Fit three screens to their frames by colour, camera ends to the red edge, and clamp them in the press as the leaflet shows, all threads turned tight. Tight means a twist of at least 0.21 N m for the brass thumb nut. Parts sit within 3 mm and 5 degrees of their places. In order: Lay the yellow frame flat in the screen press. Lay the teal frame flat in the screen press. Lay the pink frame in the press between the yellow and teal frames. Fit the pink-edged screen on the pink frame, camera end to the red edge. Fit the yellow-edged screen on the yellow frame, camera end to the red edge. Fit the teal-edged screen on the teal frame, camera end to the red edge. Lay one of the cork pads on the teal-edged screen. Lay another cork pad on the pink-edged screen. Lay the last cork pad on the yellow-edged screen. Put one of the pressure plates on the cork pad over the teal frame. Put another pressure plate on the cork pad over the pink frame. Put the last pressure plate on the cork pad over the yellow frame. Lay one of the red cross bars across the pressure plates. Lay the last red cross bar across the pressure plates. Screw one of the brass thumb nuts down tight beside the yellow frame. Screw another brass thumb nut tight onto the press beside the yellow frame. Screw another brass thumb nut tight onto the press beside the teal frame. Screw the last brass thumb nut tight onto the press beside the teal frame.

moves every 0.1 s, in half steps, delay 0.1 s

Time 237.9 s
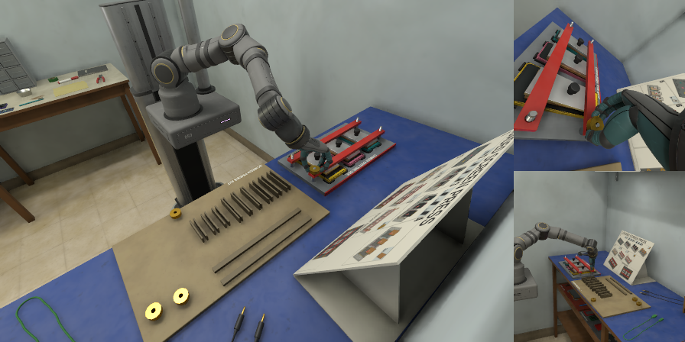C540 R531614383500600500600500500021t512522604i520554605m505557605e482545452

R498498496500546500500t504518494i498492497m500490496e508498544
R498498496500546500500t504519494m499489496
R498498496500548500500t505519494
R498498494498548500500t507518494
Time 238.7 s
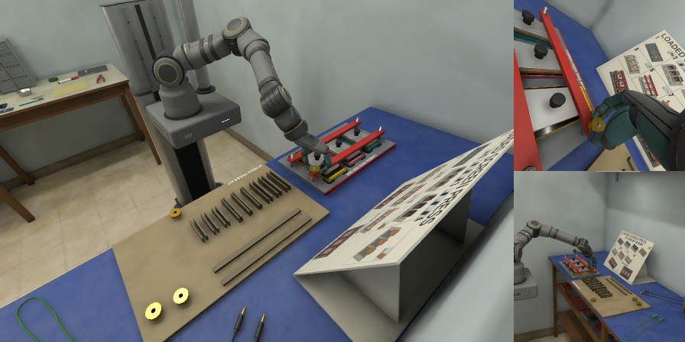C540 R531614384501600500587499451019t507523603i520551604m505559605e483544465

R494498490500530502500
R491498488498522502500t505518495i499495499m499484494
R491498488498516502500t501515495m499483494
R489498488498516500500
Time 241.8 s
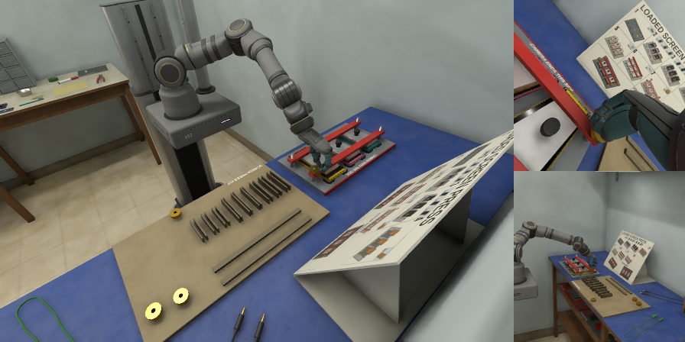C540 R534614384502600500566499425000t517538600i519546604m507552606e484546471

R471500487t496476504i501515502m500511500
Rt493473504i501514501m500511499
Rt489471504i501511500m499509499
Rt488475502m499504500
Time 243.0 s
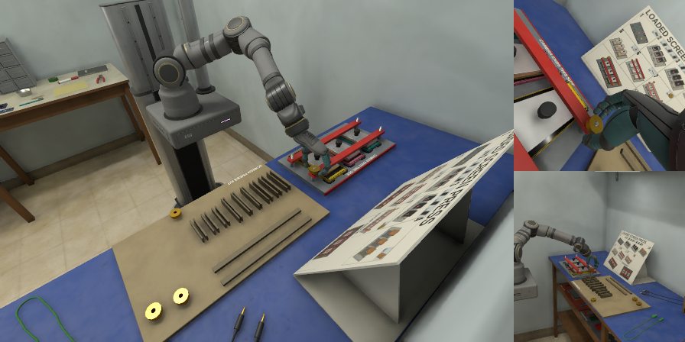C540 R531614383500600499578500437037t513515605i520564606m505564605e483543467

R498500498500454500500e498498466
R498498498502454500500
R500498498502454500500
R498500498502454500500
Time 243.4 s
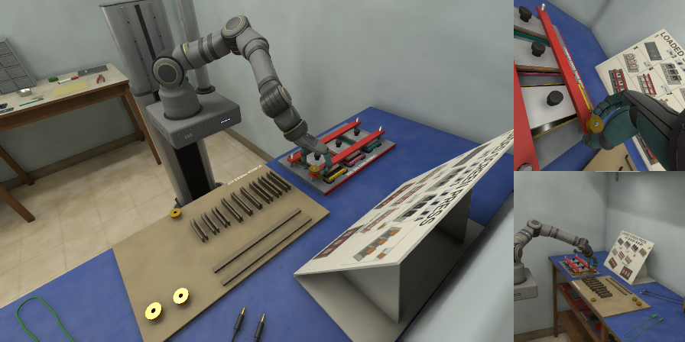C540 R531614383500600500592500461036t513515605i520564606m505564605e483543461

R498500498500454498500
R498500498500454498500
R498500500502456500500
R498498498502456500500
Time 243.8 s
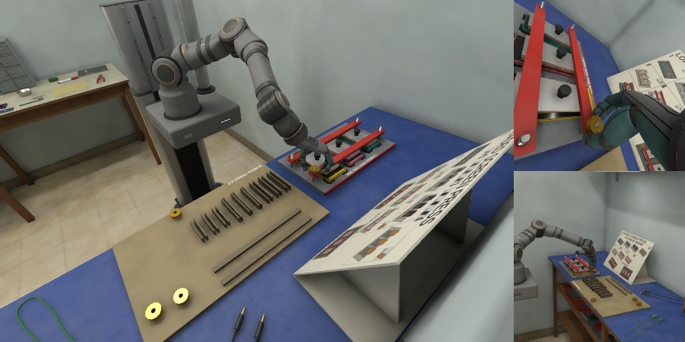C540 R531614382500600499599500488036t513515605i520564606m505564605e482543453

R498500498502456500500
R498500498500456500500
R498500498500462500500
R500498498500470500500
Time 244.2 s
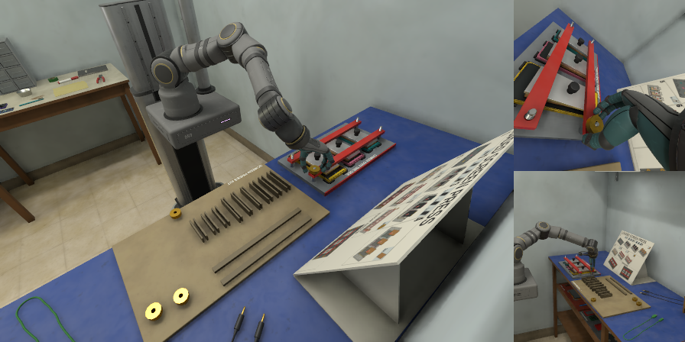C540 R531614382500600500599500514036t513515605i520564606m505564605e480545446

R500498500502480500500
R500500500502486500500
hold
R498500498500496498500
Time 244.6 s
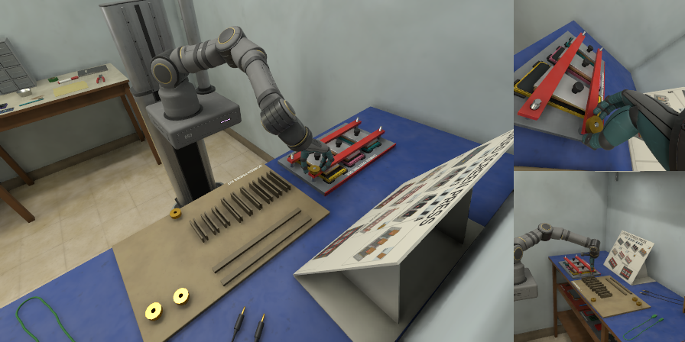C540 R531614382500600500597500524036t513515605i520564606m505564605e480547443

hold
hold
R498498500500500500500
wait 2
Rt500505500i500494500m500495500
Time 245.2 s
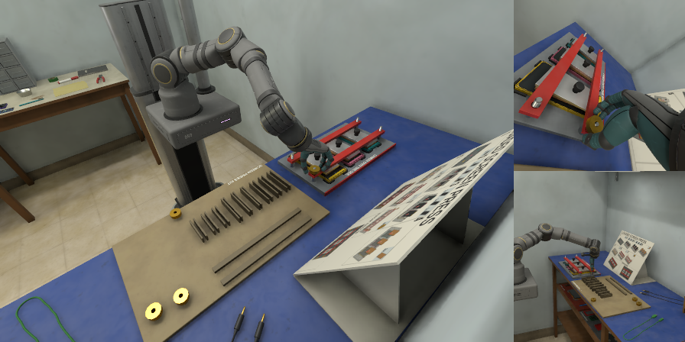C540 R531614382500600500597499525036t513515605i520564606m505564605e480546443

R500498498500500502500
R500498498500502502500t500505500i500494500m500495500
Rt500505500i500494500m500495500
Rt500501500i500494500m500495500e502504506
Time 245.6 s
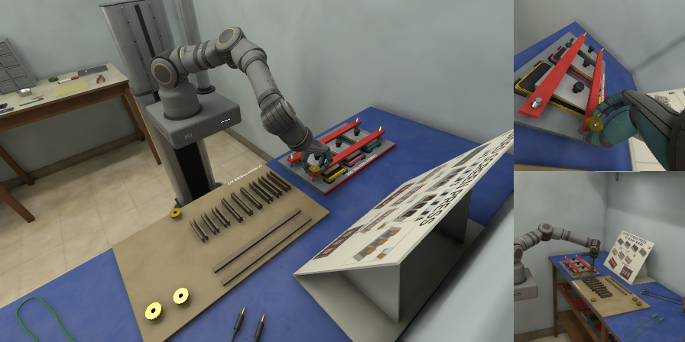C540 R531614382500600500597500524026t513519605i520557606m505558605e480547443

R498500500500502500500t500502500i500498500m500499500
R498500500500506500500t500510497i499496498m500497498
R498500500500510500500t501519494i498492497m500494497
R498500500500516500500t502524492i498489496m500490496
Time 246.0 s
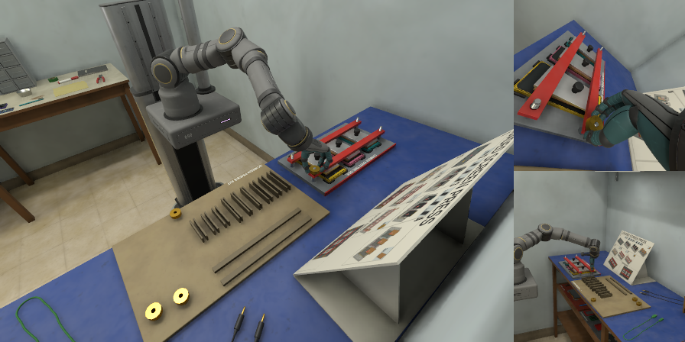C540 R531615382499600500598501521023t513521604i520556605m505557605e480547444

R500498500500524500500t502522493
R500498500500534500500
R500498498500540500500t502515496i499492498m499493498
R500498498500544500500i499493498
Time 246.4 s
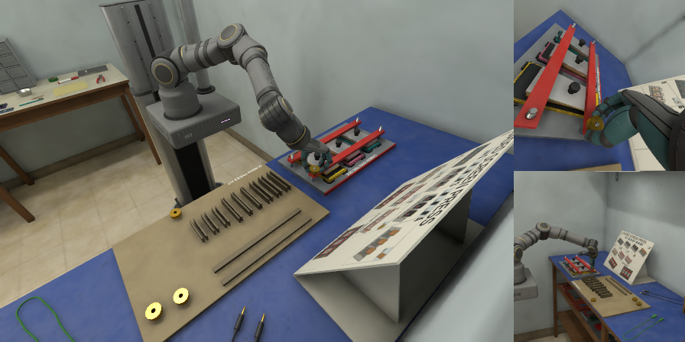C540 R531615383499600500600501504022t511522604i520554605m506557605e481545449

R498498496498546500500t504516495m499492497
R498498496498546500500t504519494i498493498m500491497
R498498496498546500500t505520494i498492498m500490497e508498542
R498498496500536500500t506521493i498491497m499489496
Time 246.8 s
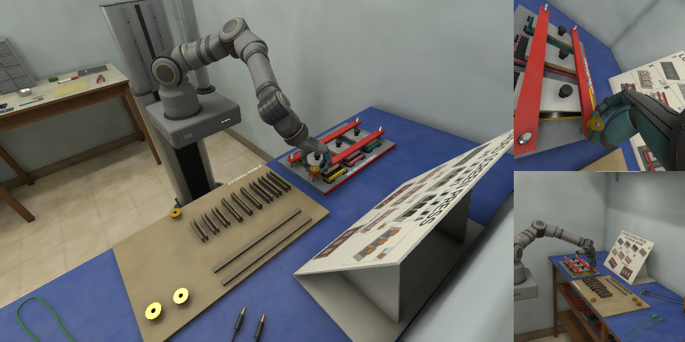C540 R531615383500600500597500477020t510523604i520553605m506558605e482543456

R498498496500528500500
R498498494500520500500t508521493
R498498494500518500500
R496498492500516500500
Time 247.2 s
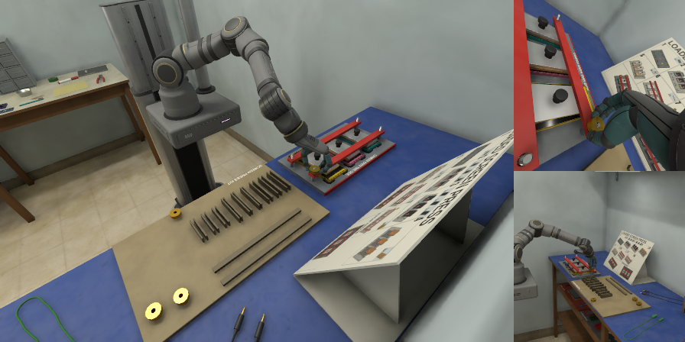C540 R531615383500600501593500464020t509523604i520552604m505558605e483543460

R496498492498518500500t510521493i498494498m499488495
R496498492498516500500
R496498492498516500500
R496498492500514500500t511521493m499487495
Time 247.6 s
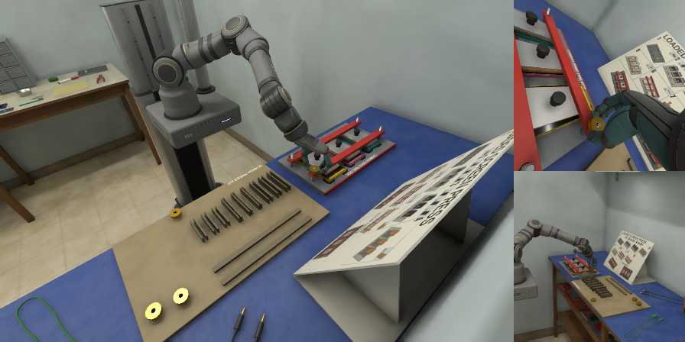C540 R531615383500600500590500456020t509523604i520552604m506558605e483543462

R496498492500514502500
R496498492500514502500
R496498492500514500500t513521493
R496498490498516500500
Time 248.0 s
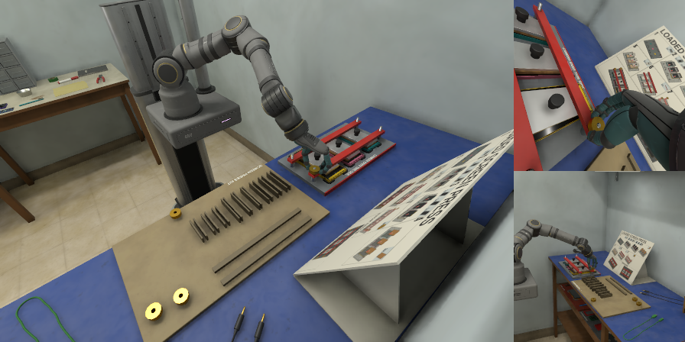C540 R531615383500600501587501451020t509523604i520552604m506559605e483543463

R496498490498516500500
R494498490498516502500
R492498490500514500500t499513495i499495498m499486494
R490498490500514500500t493508497i499493498m499489496
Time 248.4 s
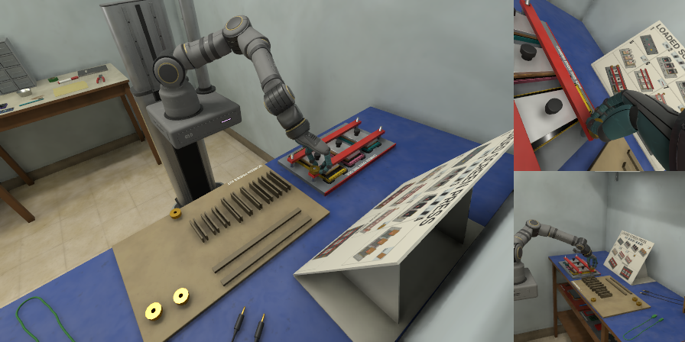C540 R532615384500600500583500444003t523537600i519549603m505556605e483543465

R488498491500514500500m499489496
R487498489498522502500t493507498
R487498489498528502500m499488496
R487498489498534502500t494508497i499494498e505518524
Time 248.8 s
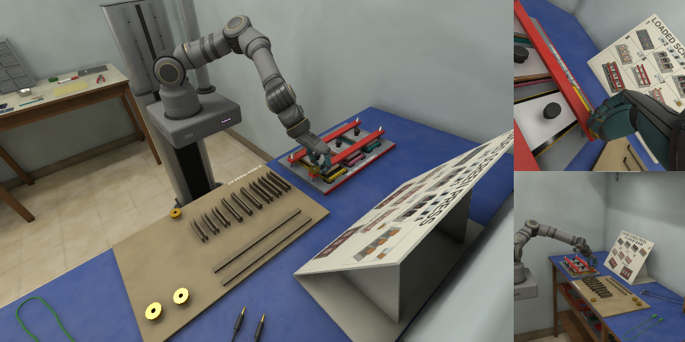C540 R533615384500600501576500435003t521537601i519547603m505557605e483543467

R485498489498534502500t494509496i499494498m499487495
R485498489498526502500
hold
hold
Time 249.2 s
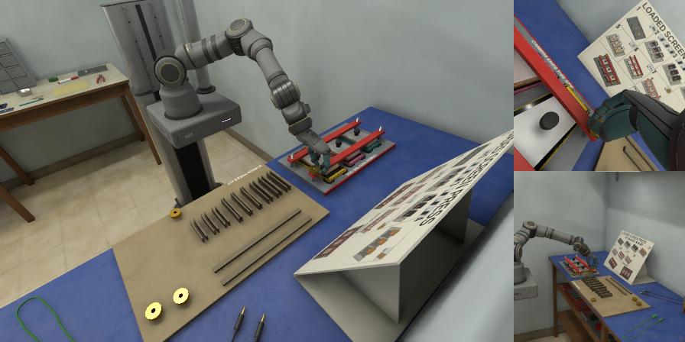C540 R533614384500600500566500425003t520536601i519546603m506558606e484546471

hold
R498498498500500500500
hold
R496498498
hold
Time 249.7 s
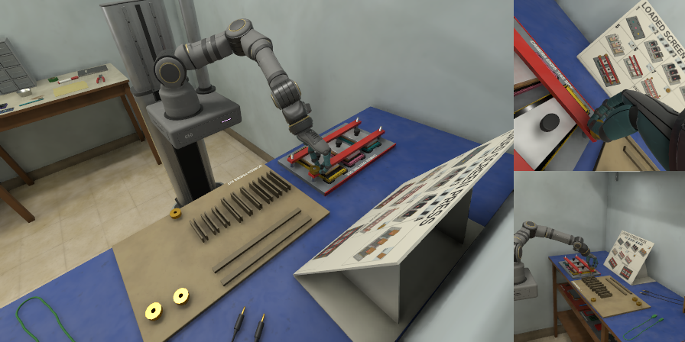C540 R533614384501600500567500425002t519537601i519545603m505556605e484546471

Rt496510496i499495498m500487495
R498498500500500500500
hold
Rm499487495
Rm498488496
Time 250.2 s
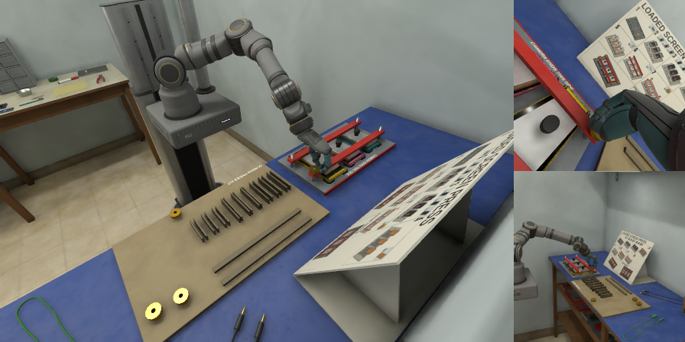C540 R534614384501600500567500425000t519539601i519546604m506554605e484546471

hold
R494500498t497507496
R486500493500502502500t497501498i500498499m500492496
R475500487500504502500t496488502i501508501m500501498
R473500487t495476504i501514502m500509500
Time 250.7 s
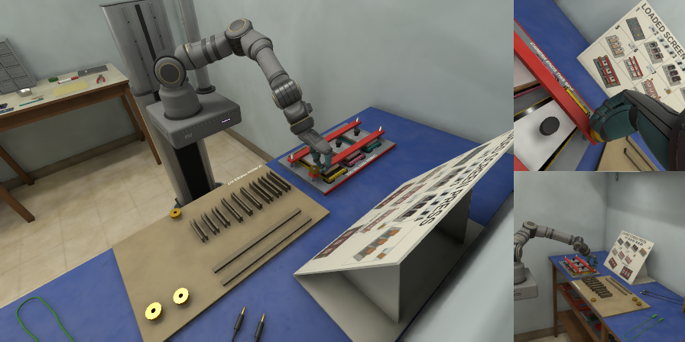C540 R534614384501600500566500425000t519539599i519549604m506554605e484546470

R475500489500504502500t493474505i501514502m500510500
Rt490471505i501512501m500508500
Rt489469505m500504500
Rt490483501i500503500m500501500
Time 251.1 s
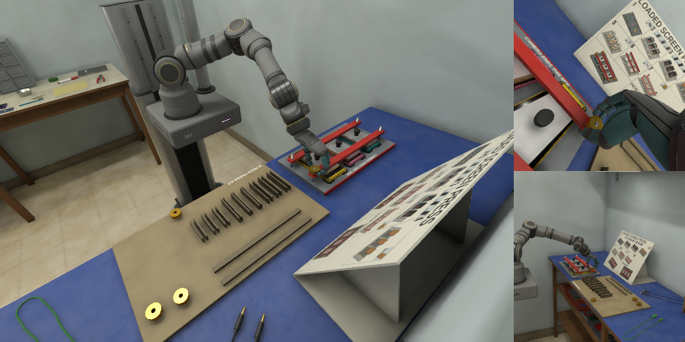C540 R531614382500600500565500424038t514513604i520564606m505564605e484545470

Rt498498500
R500500500500494502500t500506500
R500498498500488500500t502508500i500499499
R500498498500478500500
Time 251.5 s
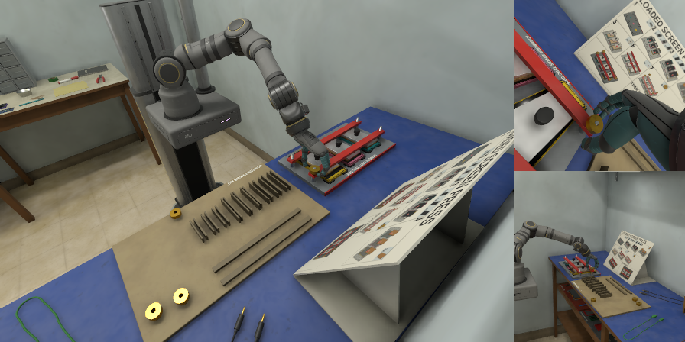C540 R531614383499600500567501426040t512512604i520564606m505564605e484545470

R500498498500468500500
R498500498500460500500
R498498498500456500500
R498498498500456498500
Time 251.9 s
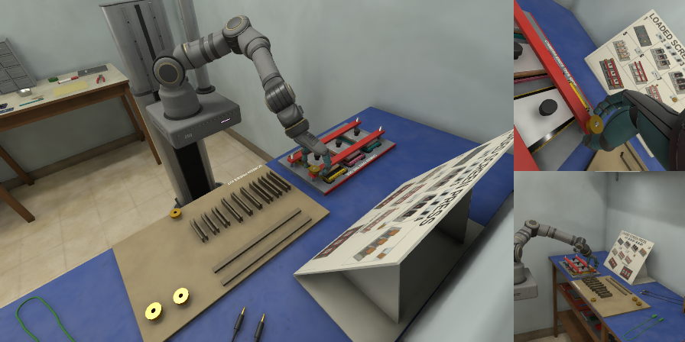C540 R531614382499600500581500442037t512514604i520564605m505564605e483543465

R498498498502454500500e498502466
R500500500502454500500
R498500498502454500500
R498500500500456498500
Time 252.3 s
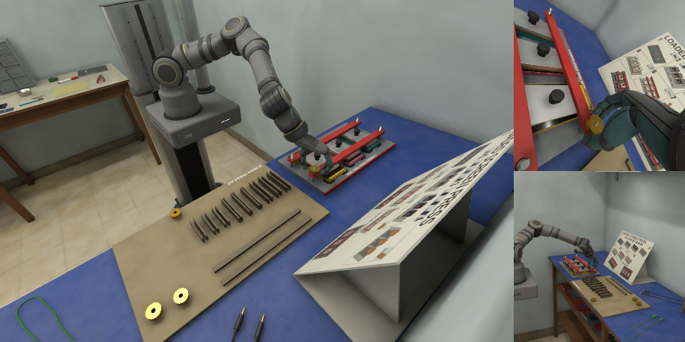C540 R531614383499600500594501466037t512514604i520564605m505564605e483543459

R498498498500456498500
R498500500500454500500
R500500498502454500500
R498500498502454500500
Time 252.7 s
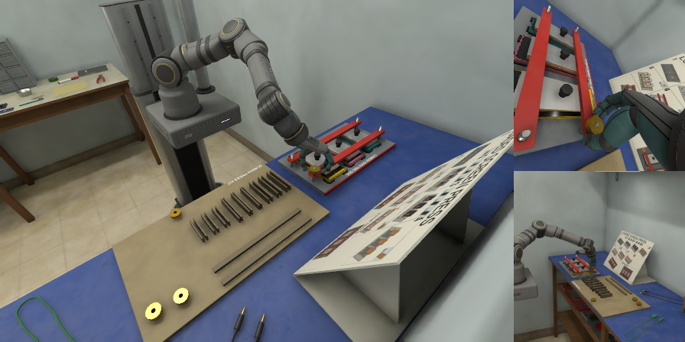C540 R531614382500600500600500493037t512514604i520564605m505564605e482544452

R498500500502456500500
R498498500500462500500
R500498500500468500500
R500498498500478500500
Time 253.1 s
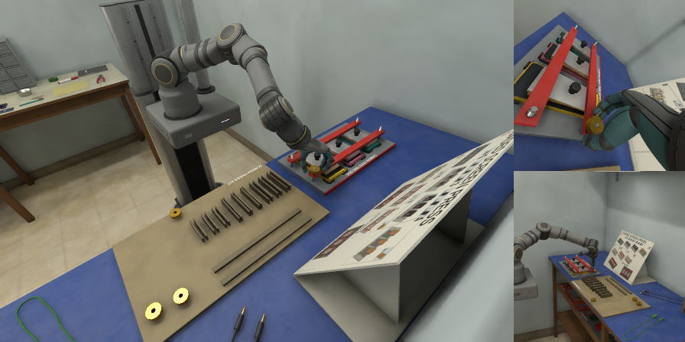C540 R531614383500600500598501517037t512514604i520564605m505564605e480546446

R498500498500486500500
R498500498500492500500
hold
hold
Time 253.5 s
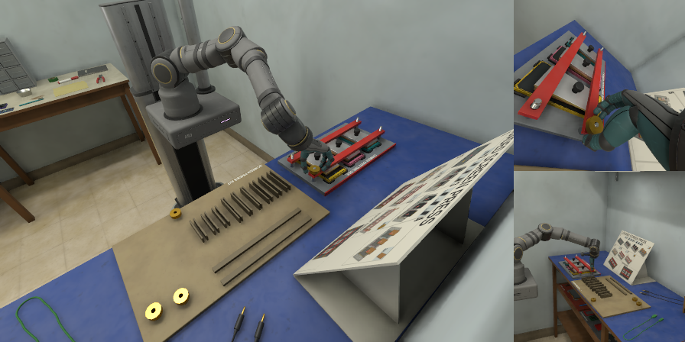C540 R531614382499600500597501524037t512514604i520564605m505564605e480547444

R498498500502498500500
hold
hold
hold
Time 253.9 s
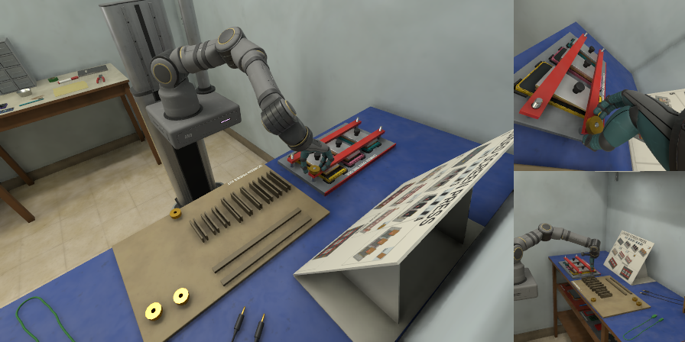C540 R531614383499600500597501525037t512514604i520564605m505564605e480547443

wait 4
R498500498498502498500t500504500i500496500m500496500
Rm500495500
Rt500504500i500496500m500495500
R500498500500502500500t500504500i500496500m500495500
Rt500504500i500496500m500495500
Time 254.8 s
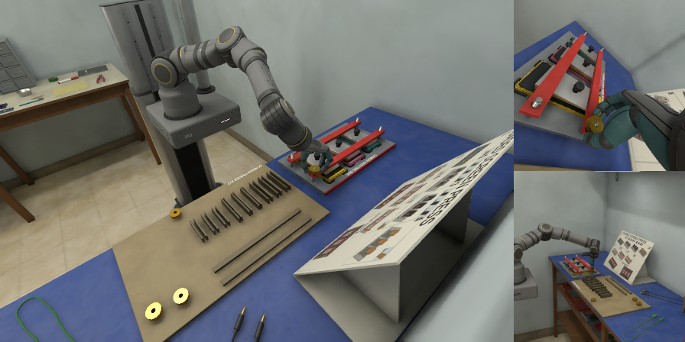C540 R531614382500600499597500524029t512518604i520560605m505559605e480546444

R498498498500504500500t500504500i500496500m500495500
R498500498500506500500t500499500i500496500m500500499
R498500498500510500500t500501500i500501500m500498499
R498500500500516500500t501509498i499497499m500494498
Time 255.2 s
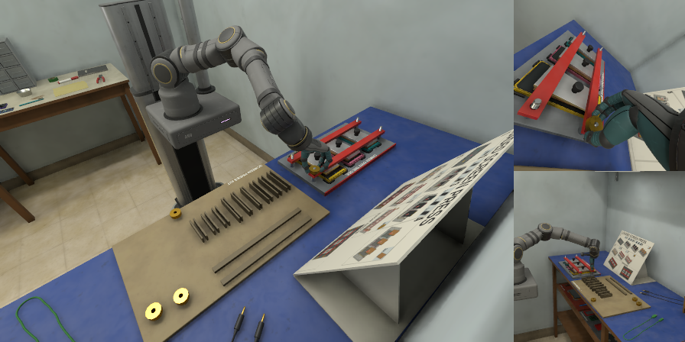C540 R531614382500600499598500522026t512519605i520556605m505558605e480546444

R498498500500524500500t502517495i499494498m500491497
R498498500500534500500t502516496
R498498500500540500500m499491497e510492538
R498498498500544500500i499494499
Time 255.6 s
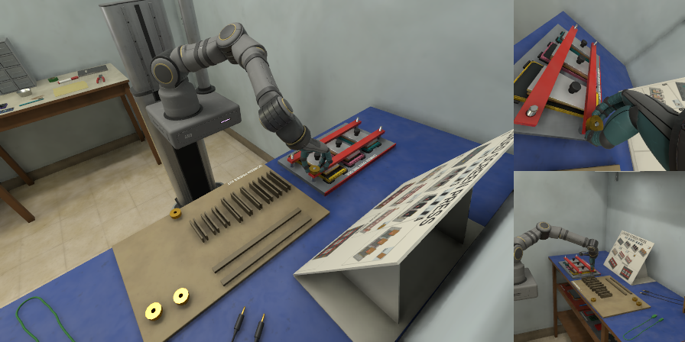C540 R531614382500600500600500506022t512521604i520555605m506557605e481544449

R498498498500546500500
R498498498500546500500t503516496i499494499m499490497
R498498496498546500500t504518495i498493498m500488496
R498498496498548500500t505519494i498493498m499487495
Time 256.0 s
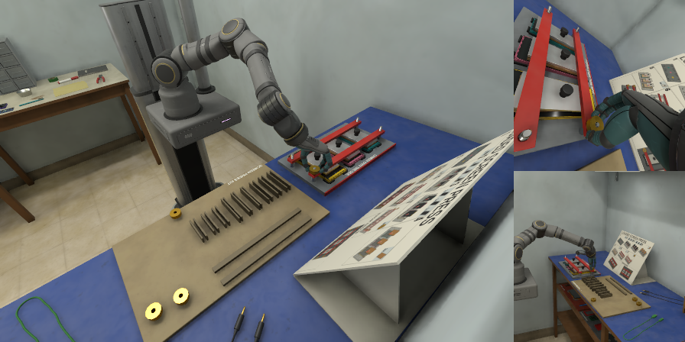C540 R531614383500600500598500480021t510523604i520554605m505558606e482542456

R498498496498548500500t506519494
R498498494500544500500t508519494
R496498492500538500500
R496498492500530500500
